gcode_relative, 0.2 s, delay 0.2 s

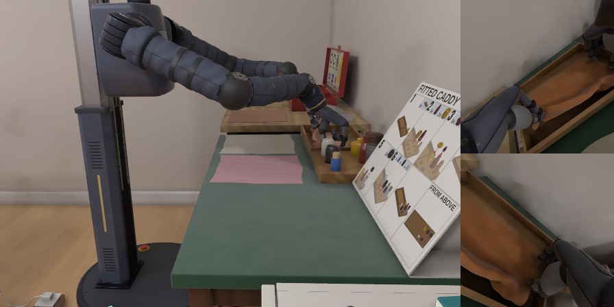R 656 -36 782, -2 -5 -100, 100 -1 -2, 17, tips 15 24 125, 15 69 126, 6 43 74, -10 40 66, -21 39 60. L 618 176 801, -1 -12 -99, -100 7 0, 0, tips 14 -45 125, 24 -46 124, 6 -57 127, -11 -43 56, -22 -42 51. Base. Camera 453 -1313 1150, -10 95 -29, 100 9 -3

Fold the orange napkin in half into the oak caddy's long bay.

T1 G91 G1 X-0.6 Y0.5 Z-2.8 A0.0 B0.0 C0.0 S16.2
